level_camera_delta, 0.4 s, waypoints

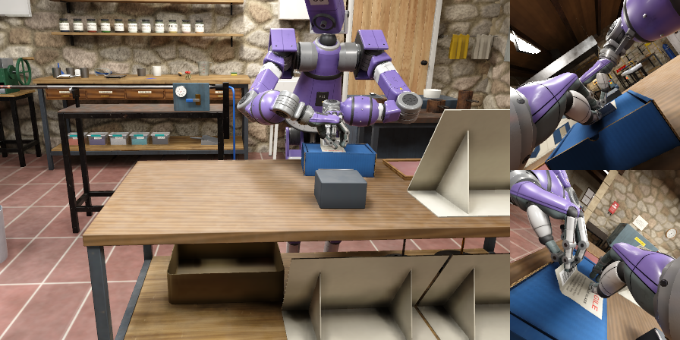R 274 319 1349, 42 91 2, 91 -42 6, 8, tips 13 38 123, 21 61 125, 4 61 125, -13 61 122. L 264 311 1414, -6 71 -70, 6 71 71, 0, tips 15 -39 124, 24 -49 125, 6 -50 125, -10 -42 56. Base. Camera 416, 0 29 96, 100 -1 0

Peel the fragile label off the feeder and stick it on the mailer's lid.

R501505521501500500510t503490503m500499500 L499501499500500500501t501485495i497506498m499506497r500500500 B500500500
